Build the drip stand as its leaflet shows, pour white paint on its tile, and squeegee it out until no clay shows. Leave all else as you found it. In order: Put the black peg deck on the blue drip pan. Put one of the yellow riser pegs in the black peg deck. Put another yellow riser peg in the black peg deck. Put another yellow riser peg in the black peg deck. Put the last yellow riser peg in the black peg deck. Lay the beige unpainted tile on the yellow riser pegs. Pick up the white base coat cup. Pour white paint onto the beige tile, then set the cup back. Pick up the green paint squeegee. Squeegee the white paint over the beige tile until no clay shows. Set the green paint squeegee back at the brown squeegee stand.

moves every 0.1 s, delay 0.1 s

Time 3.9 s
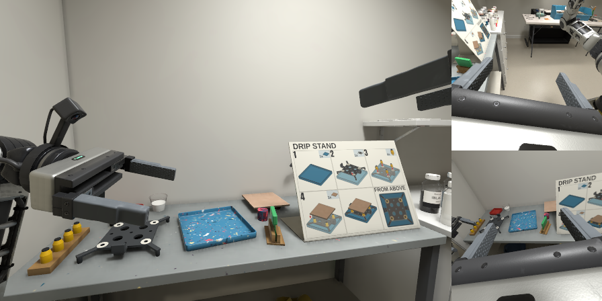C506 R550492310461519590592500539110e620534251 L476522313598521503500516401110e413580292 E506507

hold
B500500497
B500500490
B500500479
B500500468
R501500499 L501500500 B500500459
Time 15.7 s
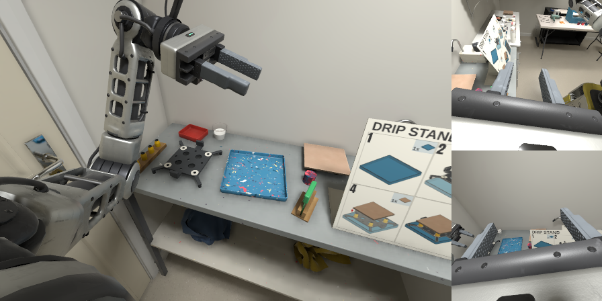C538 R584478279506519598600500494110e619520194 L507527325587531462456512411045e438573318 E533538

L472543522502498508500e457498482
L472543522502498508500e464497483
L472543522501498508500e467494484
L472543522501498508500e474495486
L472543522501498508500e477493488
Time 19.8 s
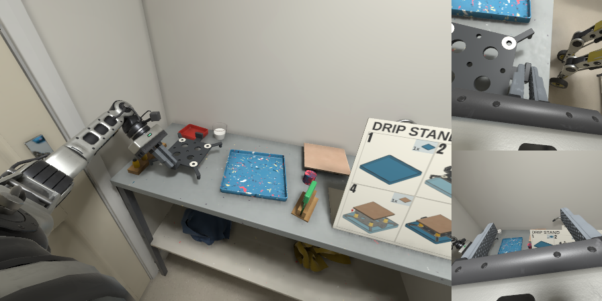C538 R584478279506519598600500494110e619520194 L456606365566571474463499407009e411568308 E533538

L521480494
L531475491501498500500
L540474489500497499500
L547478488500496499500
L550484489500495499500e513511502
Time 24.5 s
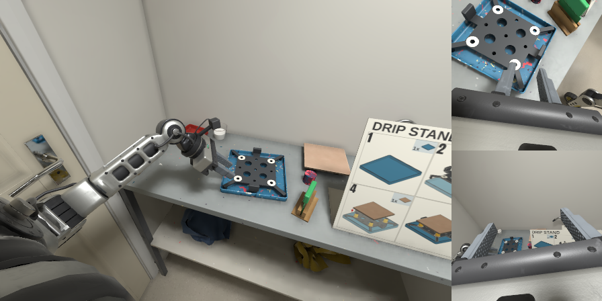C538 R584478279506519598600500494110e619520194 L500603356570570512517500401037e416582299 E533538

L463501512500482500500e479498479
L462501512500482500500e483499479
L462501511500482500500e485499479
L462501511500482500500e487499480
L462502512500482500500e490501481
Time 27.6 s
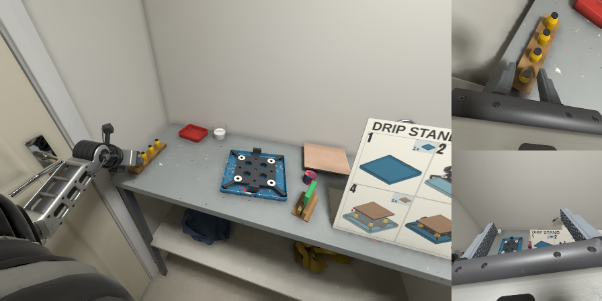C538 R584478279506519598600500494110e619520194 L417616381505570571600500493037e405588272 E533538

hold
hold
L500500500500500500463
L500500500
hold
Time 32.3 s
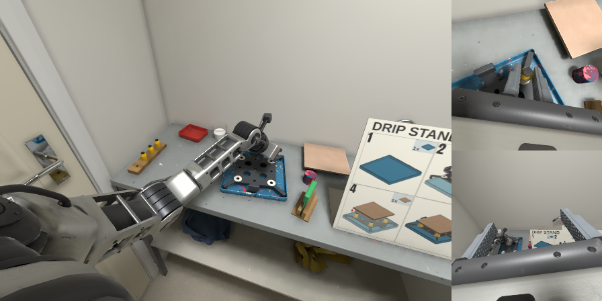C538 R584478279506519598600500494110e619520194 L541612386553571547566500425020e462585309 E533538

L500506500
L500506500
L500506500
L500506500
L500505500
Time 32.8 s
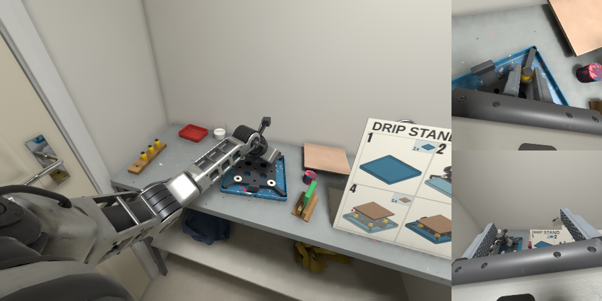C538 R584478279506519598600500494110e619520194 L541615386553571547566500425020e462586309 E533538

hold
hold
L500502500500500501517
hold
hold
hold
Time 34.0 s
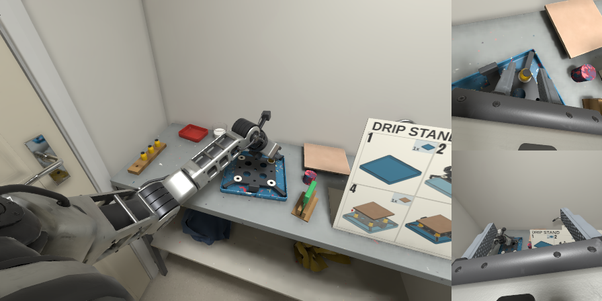C538 R584478279506519598600500494110e619520194 L539607385552571548567500426037e459585310 E533538

L451493502500491500500e469509491
L446501503500490500500e465508488
L446502503500490500500e465506488
L446502503500490500500
L446502503500490500500
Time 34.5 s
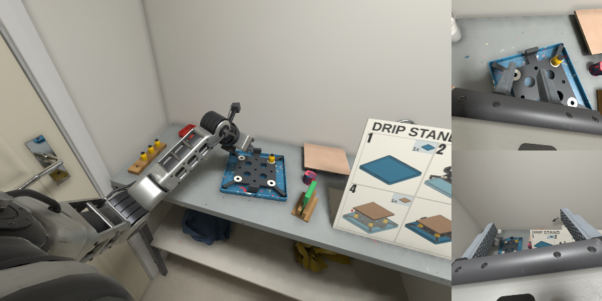C538 R584478279506519598600500494110e619520194 L513602386544570556578500438037e442588306 E533538

L446502503500490500500
L446502502500490500500
L446502502500489500500
L446502503500489500500e475499483
L446502503500490500500e477499482
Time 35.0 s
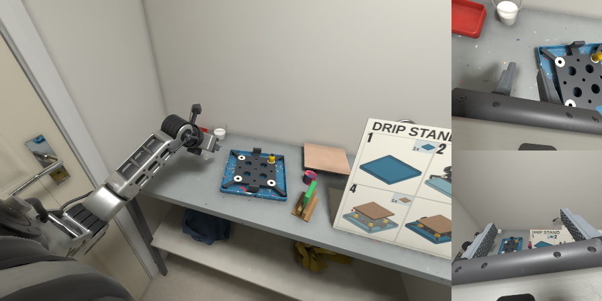C538 R584478279506519598600500494110e619520194 L480603387532570564590500456037e421588296 E533538

L446502502500490500500
L445502502500490500500
L446502502500490501500
L446502502500489501500
L446502502501489500500
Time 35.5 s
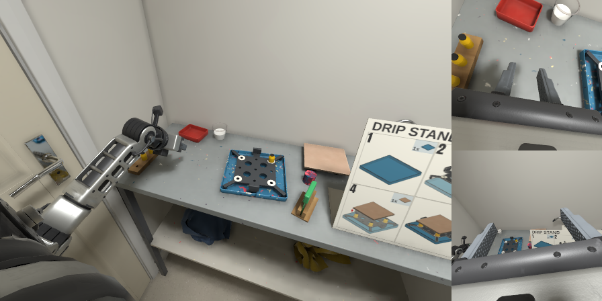C538 R584478279506519598600500494110e619520194 L453604388520570569596500471037e412586288 E533538

L446502502500490500500
L447502502500490500500
L455501502500491500500
L466501501500493500500
L481500500500496501500
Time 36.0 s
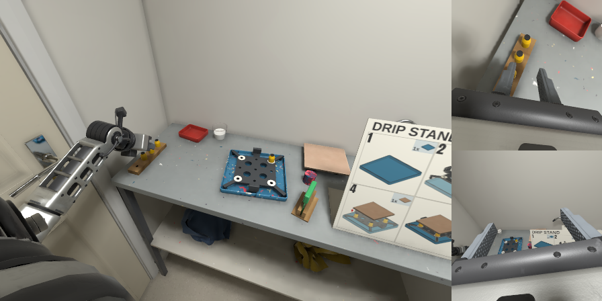C538 R584478279506519598600500494110e619520194 L425605389508570571599499490037e405584282 E533538

L493500500
hold
hold
hold
hold
L501509503
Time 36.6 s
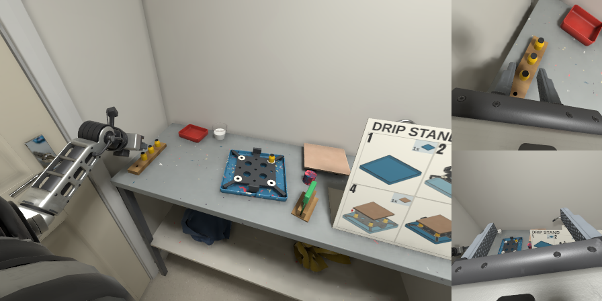C538 R584478279506519598600500494110e619520194 L420605389505570572600500493037e404584281 E533538

L501518506
L501523506
L501521504
L500518502
L500515501
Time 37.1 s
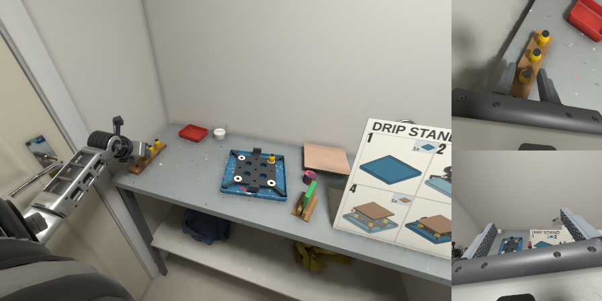C538 R584478279506519598600500494110e619520194 L420615392505570572600500493037e407586282 E533538

L500509500
hold
hold
L500500500500500500463
hold
hold
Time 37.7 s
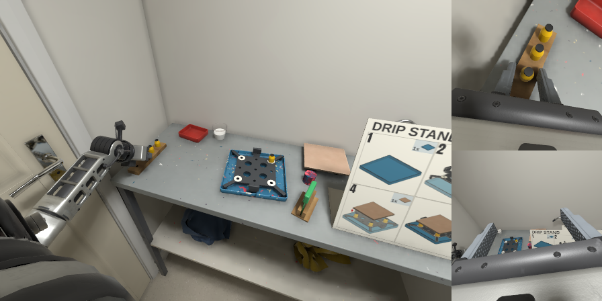C538 R584478279506519598600500494110e619520194 L420617392505570572600500493024e407587281 E533538

hold
L500498500
L500490500
L500481500e499498502
L500477500
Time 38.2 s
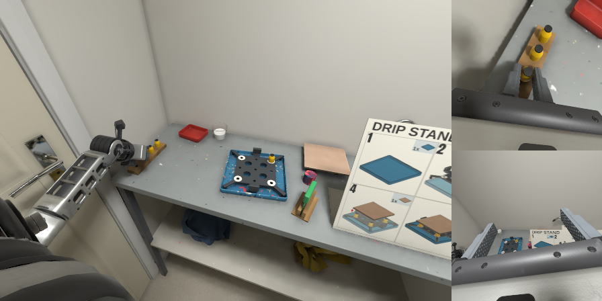C538 R584478279506519598600500494110e619520194 L420614392505570572600500493020e407586282 E533538

L500479500
L500487500
hold
hold
hold
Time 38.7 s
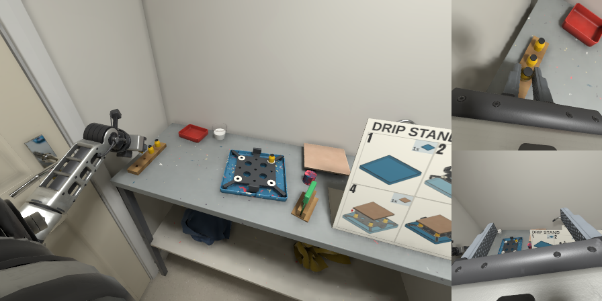C538 R584478279506519598600500494110e619520194 L420607392505570572600500493020e406585283 E533538

L515499500500503500500
L531498500500507500500
L544498501500511500500
L552498500500513500500
L556497500500514499500
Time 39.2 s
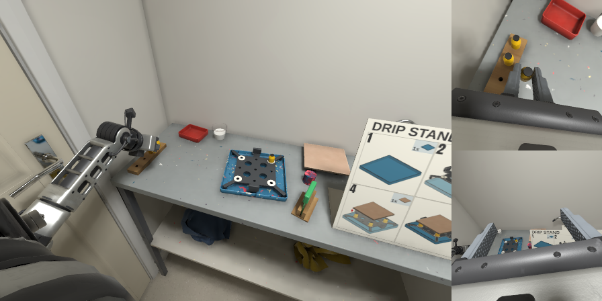C538 R584478279506519598600500494110e619520194 L438607392515570570598501479020e409585286 E533538

L557497499500514499500
L557497499500514500500
L557497499500514500500
L557497499500514499500
L556497499500514499500e524504517
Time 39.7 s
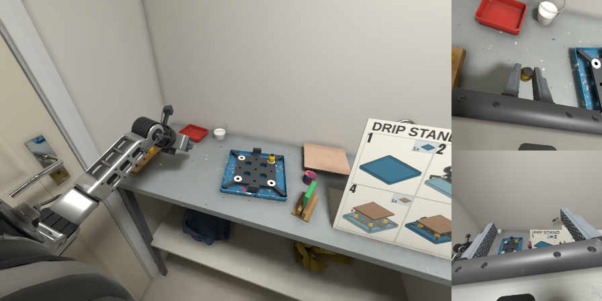C538 R584478279506519598600500494110e619520194 L466605392531570565590500457020e415585294 E533538

L556497499500514500500
L556498499500513500500
L556497499500513500500
L555498498500514499500
L552503498500513499500
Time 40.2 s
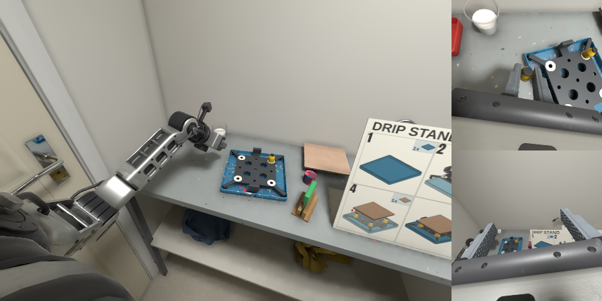C538 R584478279506519598600500494110e619520194 L498604391546570555576500435020e429586304 E533538

L545509499500511499500
L529516499500507500500
L513519499501503500500
L504514499
hold
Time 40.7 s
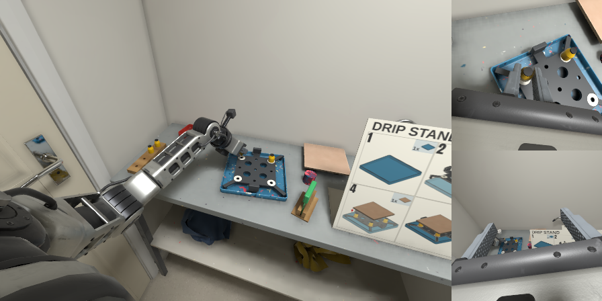C538 R584478279506519598600500494110e619520194 L514610390554569548566500425020e441586308 E533538

hold
hold
hold
L499502501
L499505501
L500506500
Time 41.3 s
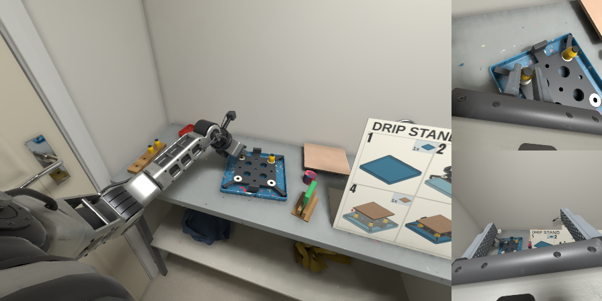C538 R584478279506519598600500494110e619520194 L514612391554569548566500425020e441586308 E533538

L500506499
L500506500
L500506501
L500505500
L500504500
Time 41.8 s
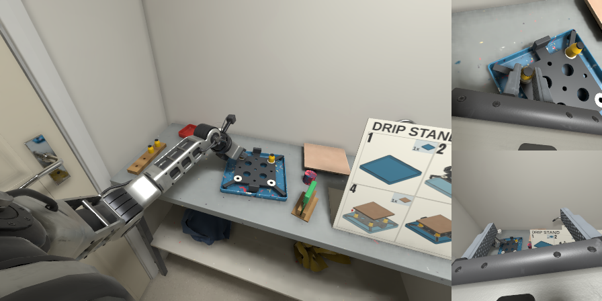C538 R584478279506519598600500494110e619520194 L514615390554569548566500425020e441587307 E533538

L500503500
hold
hold
L500502500499500500518
hold
hold
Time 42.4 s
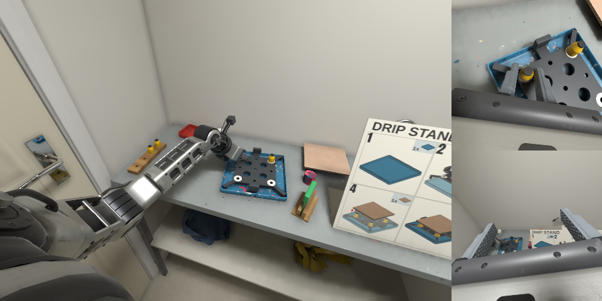C538 R584478279506519598600500494110e619520194 L514616390554569548566500425038e441587307 E533538

hold
L500493500e502500500
L498480499e499498502
L491470499500499500500e492495503
L476467500500495500500
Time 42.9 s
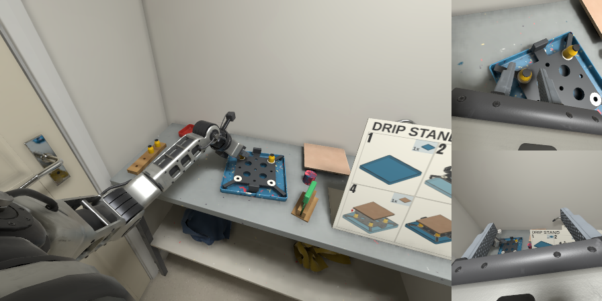C538 R584478279506519598600500494110e619520194 L513610390554569548566500425038e441587307 E533538

L462474502500491500500
L451489505500488500500
L446499507500487500500
L444502508500486500500e473501485
L443503507500485500500e476501484
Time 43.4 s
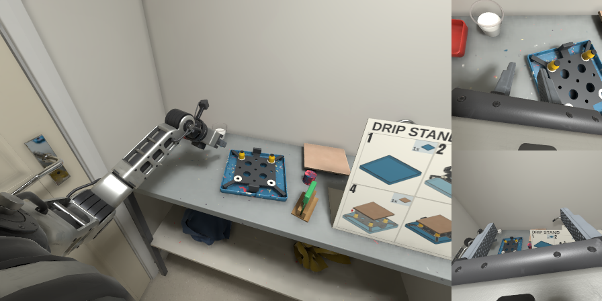C538 R584478279506519598600500494110e619520194 L486602393542569559581500442038e425585303 E533538

L443503507500485500500e477499485
L443502507500486500500e479498486
L443503507500486501500
L443503507500485501500
L443502507500485500500
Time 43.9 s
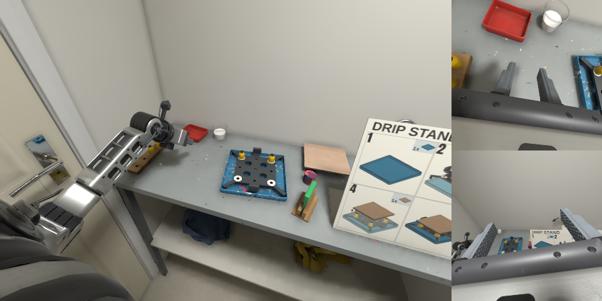C538 R584478279506519598600500494110e619520194 L458603396526569567593500464038e416584296 E533538

L444502506500485500500
L444503506500486501500
L448503505500487501500
L458502504501489500500
L473501503501493500500
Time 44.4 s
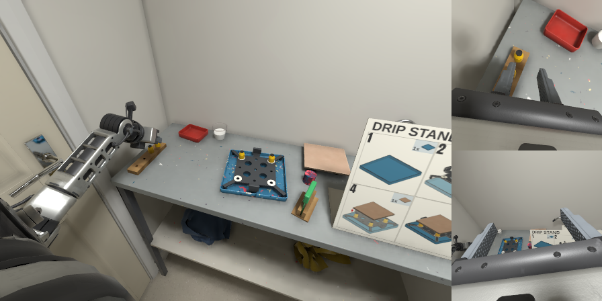C538 R584478279506519598600500494110e619520194 L427604399507569572600500490038e408582291 E533538

L488501501
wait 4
L501500500
hold
L501500500
hold
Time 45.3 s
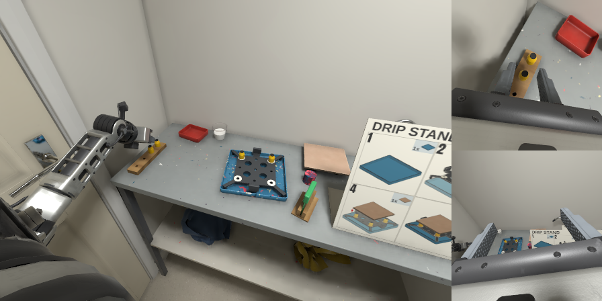C538 R584478279506519598600500494110e619520194 L424605400505569573600500493038e407582290 E533538

hold
L500509503500499500497
L501518506
L501522506
L500520505
L500518502
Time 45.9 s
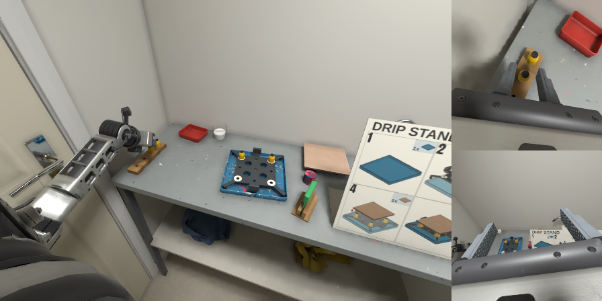C538 R584478279506519598600500494110e619520194 L424611402505569573600500494035e410583291 E533538

L500515500
L500509500
hold
L500500500
L500500500500500500465
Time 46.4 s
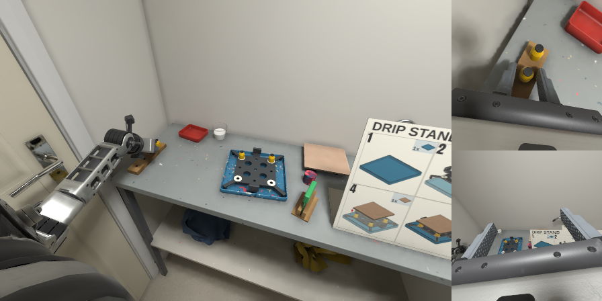C538 R584478279506519598600500494110e619520194 L424617402505569573600500494035e411584291 E533538

hold
hold
hold
L500498500
L500490500e500499501
L500482500e498497502
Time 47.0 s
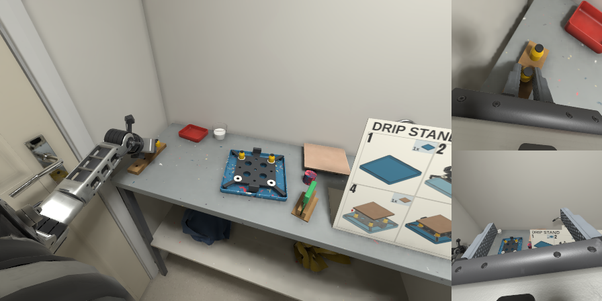C538 R584478279506519598600500494110e619520194 L424617402505569573600500494020e411584291 E533538

L500478500e496495503
L500478500e496494504
L500486500e497496503
Le499499501
hold
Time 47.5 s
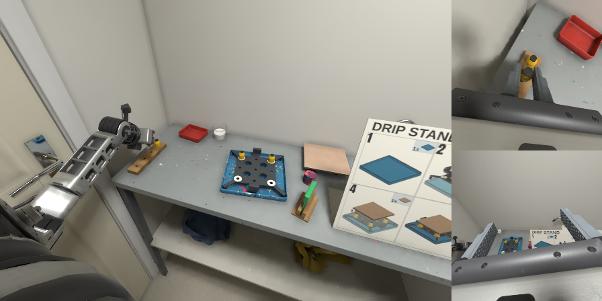C538 R584478279506519598600500494110e619520194 L424607402504569573600500494020e410582292 E533538

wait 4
L499500500
hold
hold
hold
L514500495500504500500
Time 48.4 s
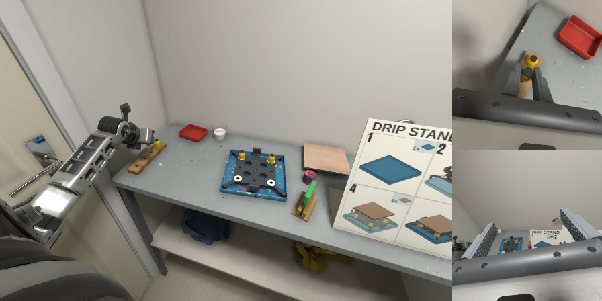C538 R584478279506519598600500494110e619520194 L424607402505569573600500494020e410582292 E533538

L529499489500508500500
L542499484500511500500
L551498482500514500500
L554498480499515500500
L554498480499515500500
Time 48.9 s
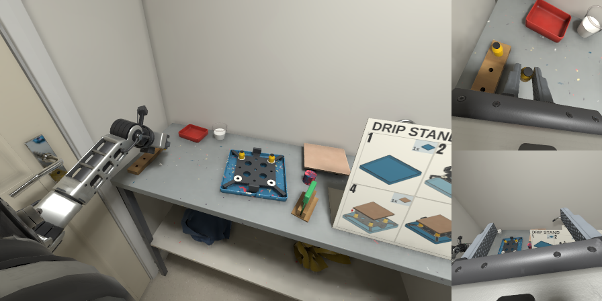C538 R584478279506519598600500494110e619520194 L444606395518569571597500475020e410584290 E533538

L554498480500514500500
L554497479500514499500e511507502
L554497479500515499500e513507504
L554498480500515500500
L554498479500514500500
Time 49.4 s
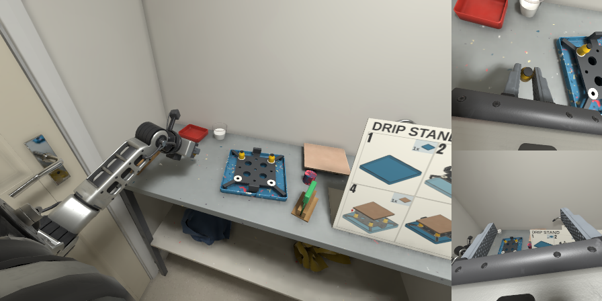C538 R584478279506519598600500494110e619520194 L477605382538569562585500448020e416588292 E533538

L554498479500514499500
L553498479500515499500
L553498479500515500500
L553497478500515500500
L553497478500515500500
